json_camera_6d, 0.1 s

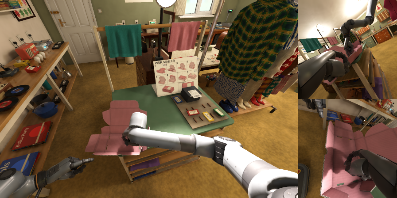R -89 254 641, 25 82 51, -78 -15 61, 0, tips 35 77 95, 29 108 120, 6 40 65, -13 38 60. L -329 348 556, 51 40 76, -59 81 -3, 0, tips 35 -77 95, 30 -110 120, 6 -40 65, -13 -38 60. Base. Head -6 43. Camera 1455, 0 -73 -68
{"right": {"position": [-0.089, 0.254, 0.641], "rotation": [-0.576, 0.554, -0.601, -0.778, -0.146, 0.611], "gripper": 0.000, "thumb": [0.035, 0.077, 0.095], "index": [0.029, 0.108, 0.120], "middle": [0.006, 0.040, 0.065], "ring": [-0.013, 0.038, 0.060]}, "left": {"position": [-0.329, 0.348, 0.556], "rotation": [0.625, 0.429, -0.652, -0.588, 0.808, -0.032], "gripper": 0.000, "thumb": [0.035, -0.077, 0.095], "index": [0.030, -0.110, 0.120], "middle": [0.006, -0.040, 0.065], "ring": [-0.013, -0.038, 0.060]}, "base": [0.000, 0.000, 0.000], "head": [-0.099, 0.750]}

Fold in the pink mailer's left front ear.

{"right": {"position": [-0.088, 0.262, 0.647], "rotation": [-0.577, 0.555, -0.599, -0.766, -0.114, 0.633], "gripper": 0.000, "thumb": [0.035, 0.077, 0.094], "index": [0.029, 0.112, 0.119], "middle": [0.006, 0.040, 0.065], "ring": [-0.013, 0.038, 0.060]}, "left": {"position": [-0.333, 0.362, 0.590], "rotation": [0.622, 0.428, -0.656, -0.578, 0.816, -0.017], "gripper": 0.000, "thumb": [0.035, -0.077, 0.095], "index": [0.030, -0.110, 0.120], "middle": [0.006, -0.040, 0.065], "ring": [-0.013, -0.038, 0.060]}, "base": [0.000, 0.000, 0.000], "head": [-0.097, 0.750]}
